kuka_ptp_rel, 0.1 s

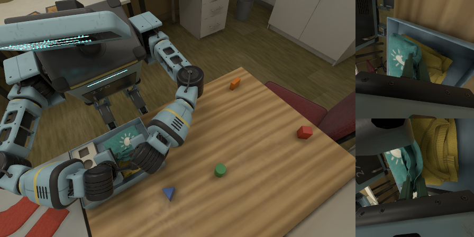R joints 121 29 -83 86 125 -105 -20, 457 -113 830, -63 17 -76, 76 -4 -64, 9. L joints 127 4 -92 66 128 -105 -24, 460 -15 829, -65 -3 -76, 76 -2 -65, 8. Torso joints 255. Base. Camera 814 -8 1456, -51 24 -83, 51 86 -6

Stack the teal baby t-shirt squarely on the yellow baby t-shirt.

R: PTP_REL {A1 -0.02, A2 -0.06, A3 -0.01, A4 -0.19, A5 -0.06, A6 -0.06, A7 -0.13}
R: GRIP(1.4)
L: PTP_REL {A1 -0.02, A2 -0.32, A3 0.02, A4 -0.69, A5 -0.10, A6 -0.24, A7 -0.29}
L: GRIP(0.4)
